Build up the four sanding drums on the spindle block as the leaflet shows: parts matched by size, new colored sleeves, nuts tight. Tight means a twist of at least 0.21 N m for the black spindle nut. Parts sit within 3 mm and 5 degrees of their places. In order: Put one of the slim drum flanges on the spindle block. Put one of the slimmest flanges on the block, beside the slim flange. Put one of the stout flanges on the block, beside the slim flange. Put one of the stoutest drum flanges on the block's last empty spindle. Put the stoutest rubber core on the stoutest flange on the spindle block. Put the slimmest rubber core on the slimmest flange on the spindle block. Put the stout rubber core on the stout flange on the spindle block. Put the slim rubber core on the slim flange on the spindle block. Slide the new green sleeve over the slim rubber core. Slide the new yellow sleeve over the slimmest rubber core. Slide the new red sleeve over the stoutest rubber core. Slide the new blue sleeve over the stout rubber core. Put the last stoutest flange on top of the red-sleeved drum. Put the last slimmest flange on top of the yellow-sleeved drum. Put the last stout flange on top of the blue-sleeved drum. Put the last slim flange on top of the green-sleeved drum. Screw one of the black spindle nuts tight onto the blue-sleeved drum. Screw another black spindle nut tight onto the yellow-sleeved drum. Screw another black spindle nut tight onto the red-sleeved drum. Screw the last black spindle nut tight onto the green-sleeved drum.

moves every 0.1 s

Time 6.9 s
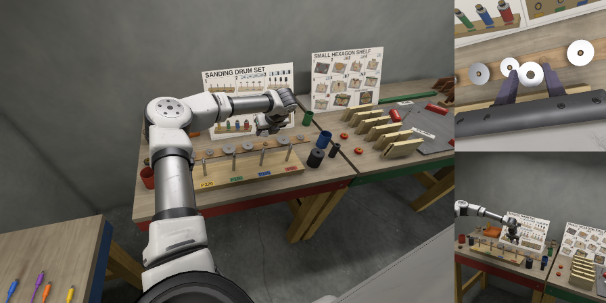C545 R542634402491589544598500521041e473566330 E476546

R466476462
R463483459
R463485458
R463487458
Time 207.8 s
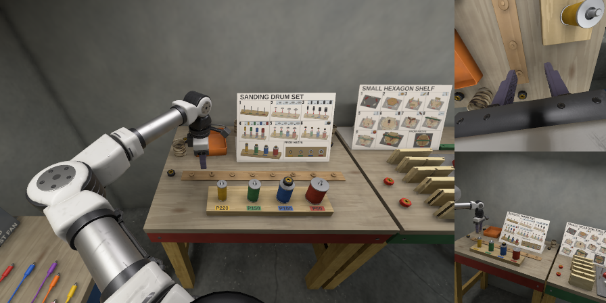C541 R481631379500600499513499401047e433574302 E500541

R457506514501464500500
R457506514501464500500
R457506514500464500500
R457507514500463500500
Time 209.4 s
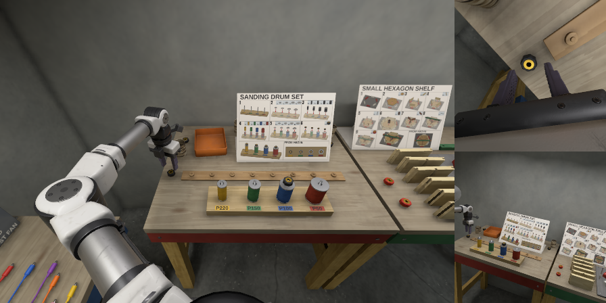C541 R447649391500600500592500460047e432582301 E500541

R499521500500497500500
R499526501500498500500
R499523500
R499516500500499500500
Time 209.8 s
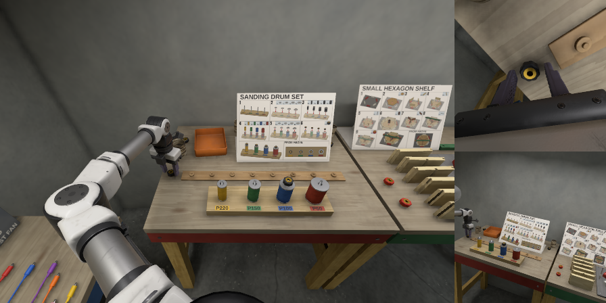C541 R446658391500600500593500463047e433586301 E500541

R500508500
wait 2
R500500500
hold
R500500500500500500460
R500500500500500500460
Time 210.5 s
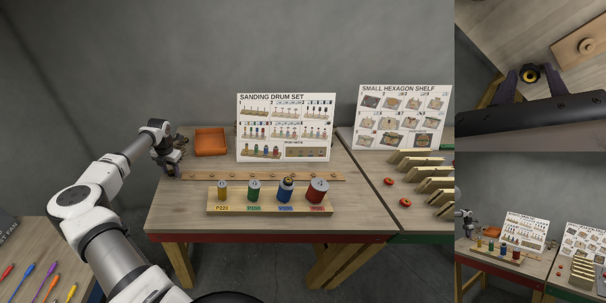C541 R446660391500600500593500463047e433588302 E500541

R500500500500500500460
hold
R500500500500500500466
hold
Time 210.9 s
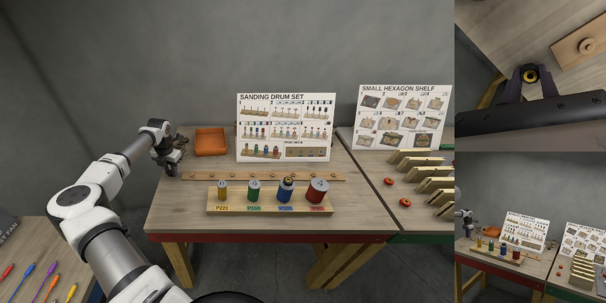C541 R446660391500600500593500463029e433588302 E500541

R500495500
R500487500
R501473499
R503459498500499500500
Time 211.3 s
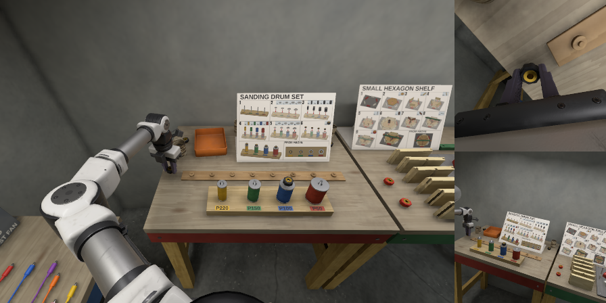C541 R446653391500600500593500463029e432585301 E500541

R509450494500496500500
R518449488499492500500
R529455481499487500500e493479488
R539466476499483500500
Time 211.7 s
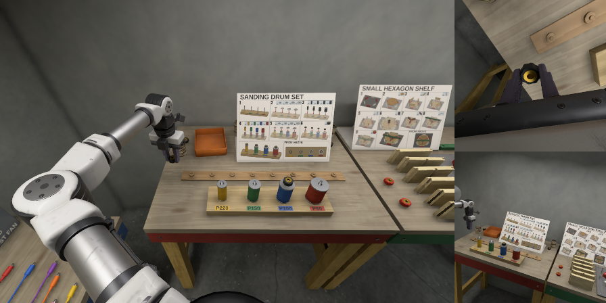C541 R455634385500600500597500476029e430575298 E500541

R545476472499480500500
R549482469499479500500
R550485468500478500500
R550486469500477500500
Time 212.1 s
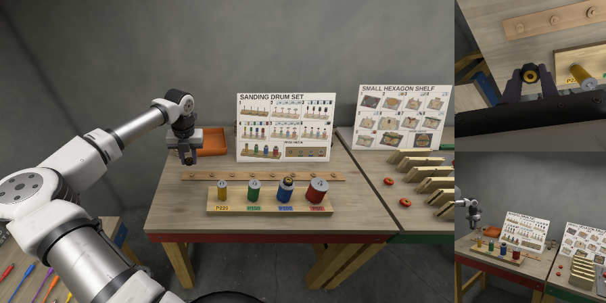C541 R474626373499600501600501505029e428569294 E500541

R550486469499477499500
R550485469499478499500
R549488470499479500500
R547495471499479500500
